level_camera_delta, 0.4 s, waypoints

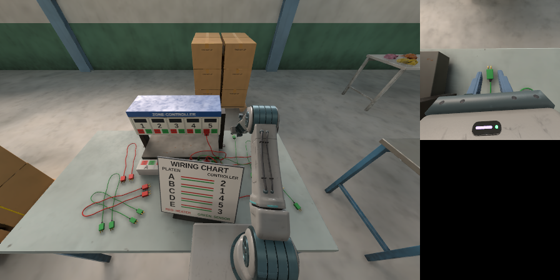R 193 703 786, -6 81 59, 100 1 10, 35. Base. Camera 767, 0 70 71, 100 0 0

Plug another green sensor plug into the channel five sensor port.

R497550509500503500500 B500500500
